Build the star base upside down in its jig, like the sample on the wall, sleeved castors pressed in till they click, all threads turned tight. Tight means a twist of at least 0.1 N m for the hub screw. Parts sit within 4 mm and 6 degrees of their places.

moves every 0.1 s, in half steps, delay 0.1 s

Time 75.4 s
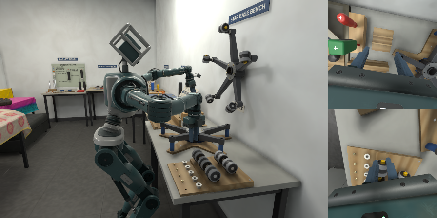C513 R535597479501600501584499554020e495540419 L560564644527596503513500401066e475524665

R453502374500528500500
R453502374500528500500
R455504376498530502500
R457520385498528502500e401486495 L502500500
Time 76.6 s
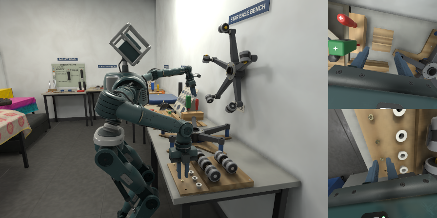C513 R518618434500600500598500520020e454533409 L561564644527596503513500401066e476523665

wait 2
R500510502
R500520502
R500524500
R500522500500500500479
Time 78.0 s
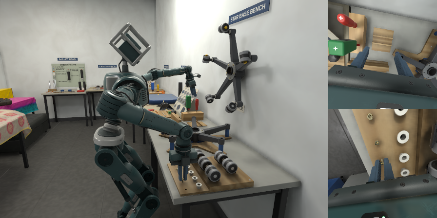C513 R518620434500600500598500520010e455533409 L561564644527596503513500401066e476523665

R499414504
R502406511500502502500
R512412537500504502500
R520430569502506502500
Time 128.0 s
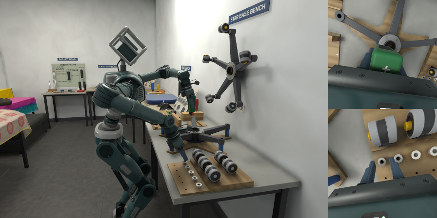C513 R525615471542590509520501402036e443530436 L545571566527596505520500402042e502517632

hold
L502518500
hold
L502518500
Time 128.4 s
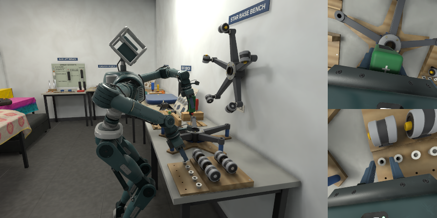C513 R525615471542590509520501402036e443530436 L545571566528596505520500402042e502517632

hold
L500518500
L500518500
hold
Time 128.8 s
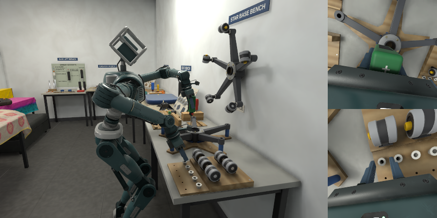C513 R525615471542590509520500402036e443530436 L545571566527596505520500402042e502517632

L502518500
hold
hold
L500518500
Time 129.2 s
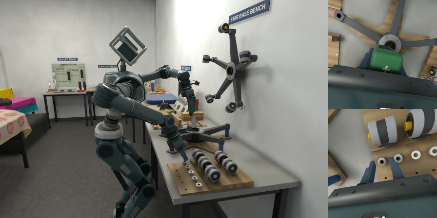C513 R525615471542590509520500402036e443530436 L545572566527596505520500402042e502517632

hold
hold
hold
hold
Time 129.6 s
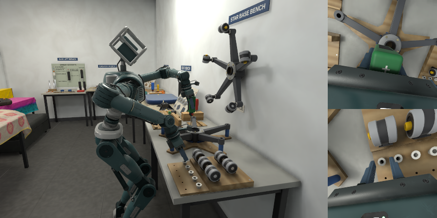C513 R525615471542590509520500402036e443530436 L545572566528596505520500402042e502517632

hold
hold
hold
hold
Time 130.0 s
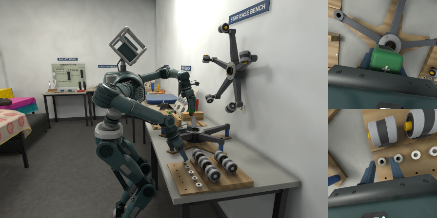C513 R525615471542590509520501402036e443530436 L545572566528596505521500402042e502517632

hold
hold
hold
hold
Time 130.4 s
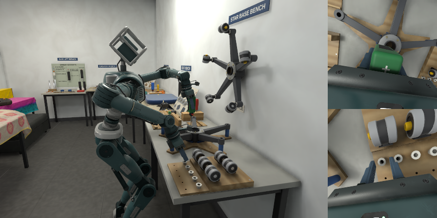C513 R525615471542590509520501402036e443530436 L545572566527596506522500402042e502517632

hold
L500508500
L500502500
L500498500502496500500
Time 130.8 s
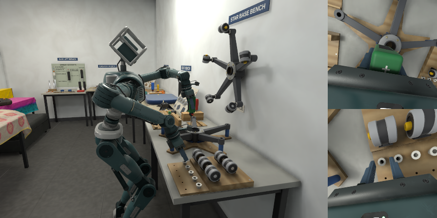C513 R525615471542590509520501402036e443530436 L545572566527596506522500402042e502517632

L500494500502490500500
L500480500500492500500
L497464495
L484468468500504500500
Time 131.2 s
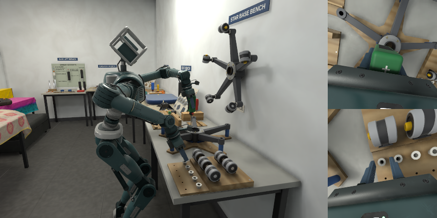C513 R525615471542590509520501402036e443530436 L545570566527596507526500404042e502516631

L473484441500510500500
L472498437500510500500
L477502452500506500500
L487502475500504500500
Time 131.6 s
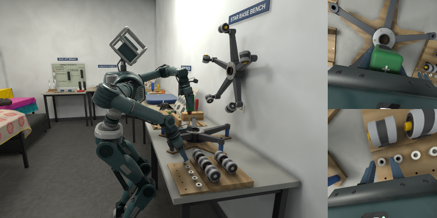C513 R525615471542590509520501402036e443530436 L541567555527596506521500402042e502514624

hold
hold
hold
L500506500
L500514500
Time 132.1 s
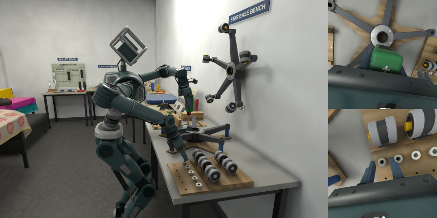C513 R525615471542590509520501402036e443530436 L540568553527596506520500402042e501515621

L500520500
L500518500
L500516500
L500518500
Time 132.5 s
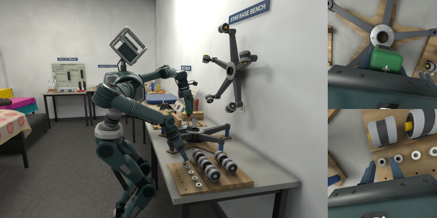C513 R525615471542590509520501402036e443530436 L540571553527596506520500402042e502516621

hold
L502520500
hold
hold
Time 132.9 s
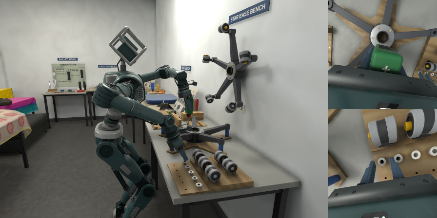C513 R525615471542590509520500402036e443530436 L539571553527596506520500402042e502516621

hold
L502520500
hold
hold
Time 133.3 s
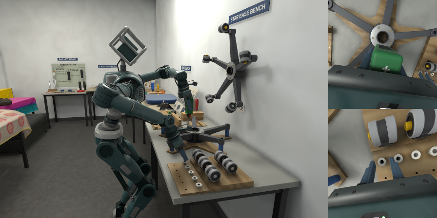C513 R525615471542590509520500402036e443530436 L539571553527596506520500402042e502516621

L502520500
hold
hold
L502520500
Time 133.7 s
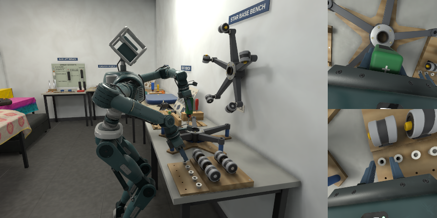C513 R524615471542590509520500402036e443530436 L539571553527596506520500402042e502517621

hold
hold
hold
L502520500
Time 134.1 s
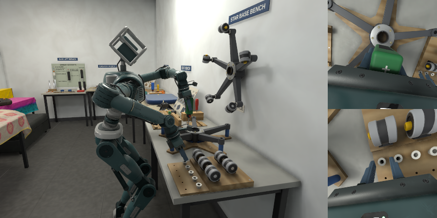C513 R525615471542590509520500402036e443530436 L539572553527596506520500402042e502517621

hold
hold
hold
hold
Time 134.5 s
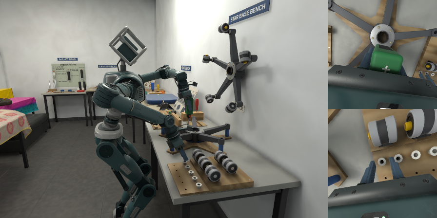C513 R525615471542590509520500402036e443530436 L539572553527596506520500402042e502517621

hold
L502518500
hold
hold
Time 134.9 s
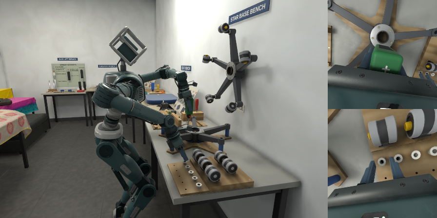C513 R525615471542590509520500402036e443530436 L539572553527596506520500402042e502517621

hold
hold
hold
hold
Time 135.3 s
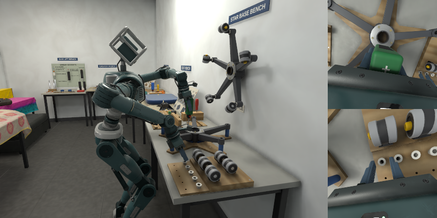C513 R525615471542590509520500402036e443530436 L539572553527596506521500402042e502517621

hold
hold
hold
hold
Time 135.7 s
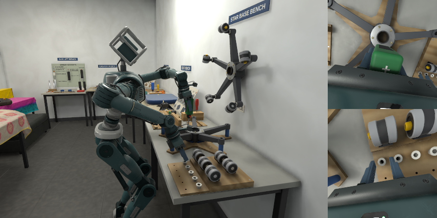C513 R525615471542590509520501402036e443530436 L540572553527596506522500402042e502517621

L500508500
L500502500
L500500500500496500500
L500494500500490500500
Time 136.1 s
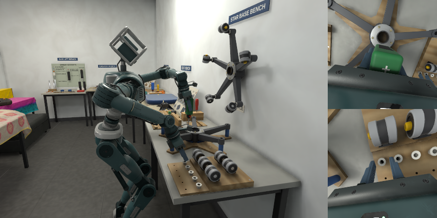C513 R525615471542590509520501402036e443530436 L539572553527596506522500402042e502517621

L502480500500492500500
L507466495
L525470477500504500500
L543484458500508500500
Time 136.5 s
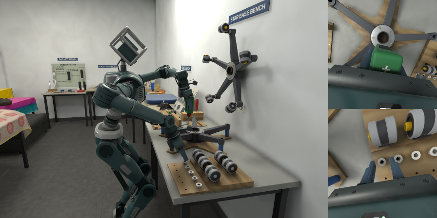C513 R525615471542590509520501402036e443530436 L540569553526596507526500403042e502515620

L546498456500508498500
L537504467500508498500
L520502482
L507500493
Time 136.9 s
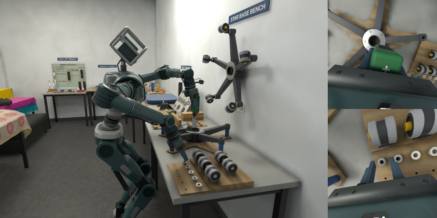C513 R525615471542590509520501402036e443530436 L549568545527596506521501402042e500517608

hold
hold
L498506498
L499514496
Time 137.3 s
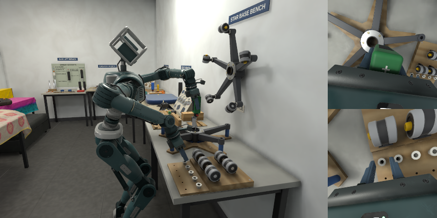C513 R525615471542590509520501402036e443530436 L550568544527596506520500402042e500518607

L499518496
L500516500
L500516500
L500518500
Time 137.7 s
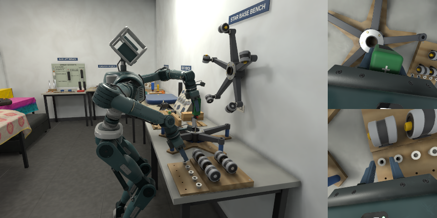C513 R525615471542590509520501402036e443530436 L550571543527596506520500402042e501519606

L502520500
L502520500
hold
hold
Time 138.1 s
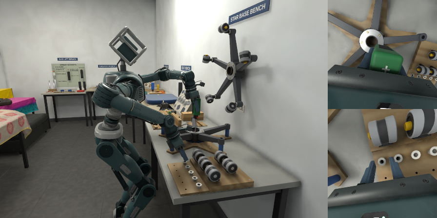C513 R524615471542590509520500402036e443530436 L549571543527596506520500402042e501519607

hold
L502520500
hold
L502520500
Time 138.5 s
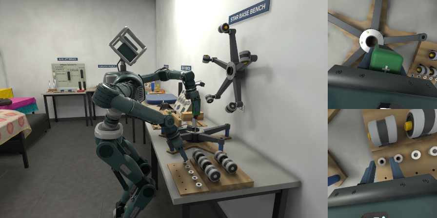C513 R524615471542590509520500402036e443530436 L549571543527596506520500402042e501520607

hold
L502520498
hold
L502520500
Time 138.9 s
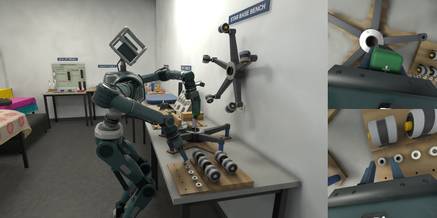C513 R524615471542590509520500402036e443530436 L549571543527596506520500402042e501520607

L502520500
hold
hold
L502520500
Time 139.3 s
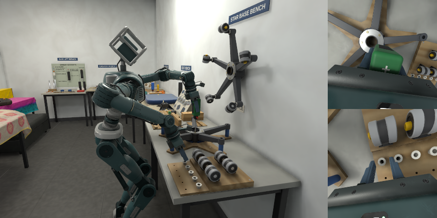C513 R524615471542590509520500402036e443530436 L549571543527596506520500402042e501520607

hold
L502520500
hold
hold
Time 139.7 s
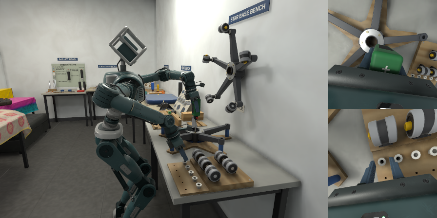C513 R524615471542590509520500402036e443530436 L549572543527596506520500402042e501520607

hold
hold
hold
L502518498
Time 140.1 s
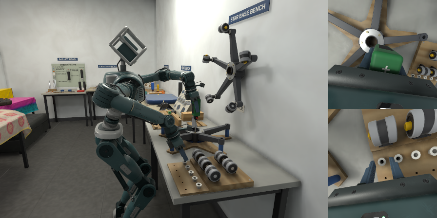C513 R525615471542590509520500402036e443530436 L549572543527596506520500402042e501520607

hold
hold
hold
L502516500
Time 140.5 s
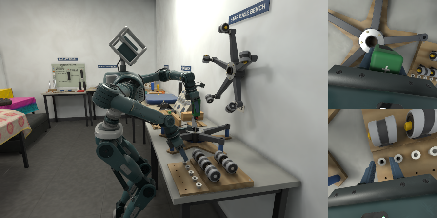C513 R525615471542590509520500402036e443530436 L550572543527596506521500402042e501520606

hold
hold
hold
hold
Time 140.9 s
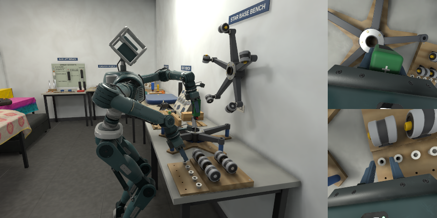C513 R525615471542590509520500402036e443530436 L550572543527596506522500402042e501520606

R505514505 L502508500
R509528508500500502500 L502502500
R507530507 L502500500500496500500
R502524502498500502464 L502494500500490500500
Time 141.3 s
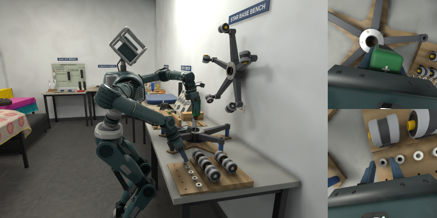C513 R525618472542591509520500402036e445531436 L550572543527596506522500402042e501520607

R500514500498500500500 L500476500
L500456502500496498500
L499446516
L499448536
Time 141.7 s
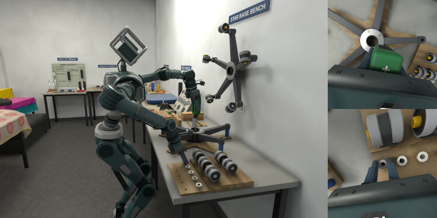C513 R526621472541591508520500402023e448532435 L550567544527596508526500404042e500516606

L495464573
L493482605500502500500
L493492623
R498498500 L492494627
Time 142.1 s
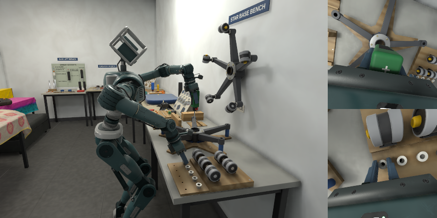C513 R526621472541591508520500402023e448532435 L549560561527596507526500403042e501512627

R498486500 L492496629500502500500
R500472500 L492496629
R500456502 L492498627
R500444500 L494498627502502502500e456502605
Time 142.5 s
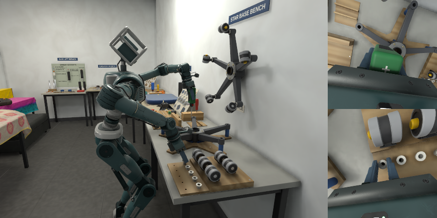C513 R526618472541591508520500402023e446531435 L547560584528596507525499403042e497512647

R502424500 L496498630
R505408503 L500496629500502500500
R521406515e496506501 L504498628
R544418525 L506500628502502500500
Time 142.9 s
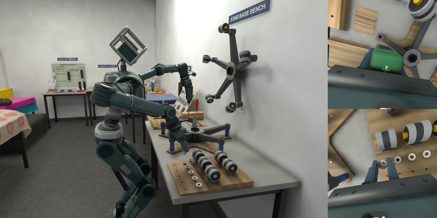C513 R526602472541591508520500402023e440529436 L546559611527596506523500403042e487514668

R573446542502500500500 L510500629
R595476556 L515500626e450512553
R606494563 L517502626500502498500e454512546
R609498563 L518502628e457514538
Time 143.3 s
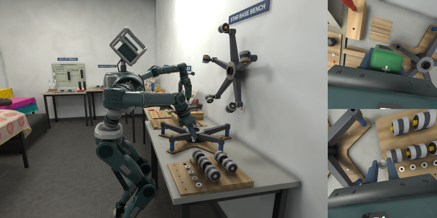C513 R540590480541591509520500402023e454533435 L548559638527596506522500402042e476518682

R607500565 L518502628e465516530
R608498563 L518504620502502500500e478516520
R602500560 L515522597e483516515
R591502553e591514552 L510540569
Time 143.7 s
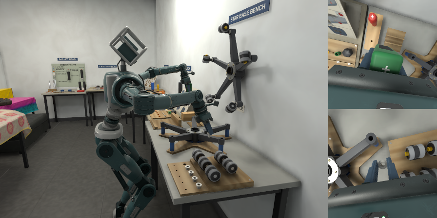C513 R563590494541591509520500402023e482540442 L552560665527596505521500402042e469521689

R564514538e561508539 L504546538
R533524519 L501540515
R511520504 L500522502
L500506498
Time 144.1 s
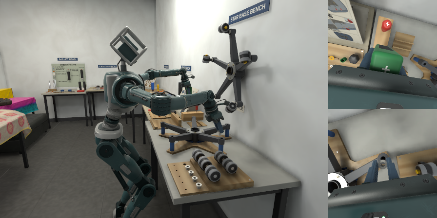C513 R577593503541591508520500402023e496542450 L554570675527596506520500402042e467525691

hold
hold
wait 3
L498496498
hold
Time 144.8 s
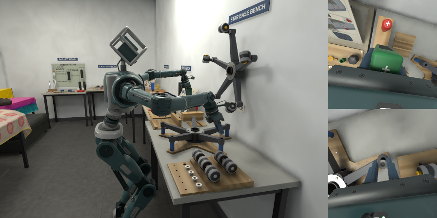C513 R577594503541591509520500402023e496542451 L554571675527596506520500402042e467526691

hold
hold
R506502501 L500502502
R510506502 L498504502
R512508502 L498506502
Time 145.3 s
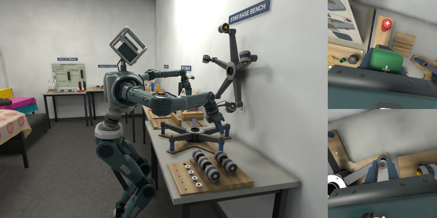C513 R578594503541591509520500402023e497543451 L554571675527596506520500402042e467526691

R512508500 L498508500
R508506500 L500514500
R502508500 L500522500
R500510500 L500534500
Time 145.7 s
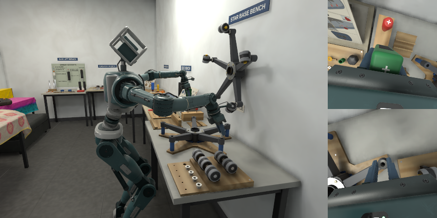C513 R580595503541591508520500402023e498543452 L554574675527596506520500402042e467527691

R500512500 L498544500
R500508500 L500550500
L500550500
L500540500
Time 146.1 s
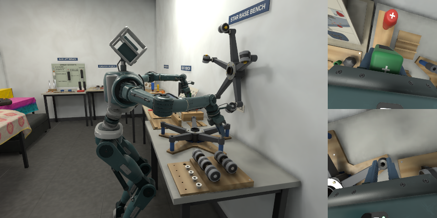C513 R580597503541591509520500402023e498544452 L553584675527596506520500402042e466530692

L500526500
L500510500
L500502500
hold
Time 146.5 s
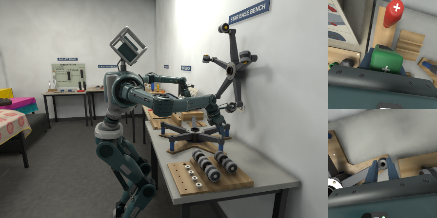C513 R580597503541591509520500402023e498544452 L553589675527596506520500402042e467533692

hold
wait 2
R500512500 L500500500500500500522
R500522500500502500513
R500520500
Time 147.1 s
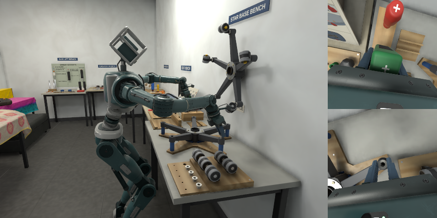C513 R580599503541591509520500402023e498544452 L554589675527596506520500402050e467533692

R500508500500500500500
hold
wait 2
L500496500
L500480500
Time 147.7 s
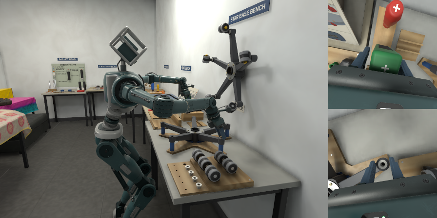C513 R580600503541591508520500402036e498545452 L554589675527596506520500402064e467533692

R500496500 L500460500
R500480500 L500434500
R495464495 L498412500
R467466473 L489404496
